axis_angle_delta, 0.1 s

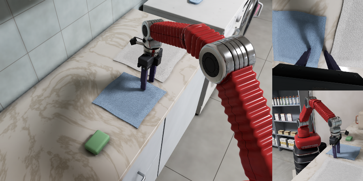R 672 176 867, -8 8 -99, 68 -72 -11, 60. Camera -117 404 1690, 67 -15 -73, -22 -98 0

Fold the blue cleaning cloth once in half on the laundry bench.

position: -0.8 0.7 -0.1; rotation: -0.86 -0.51 0.00 0.7
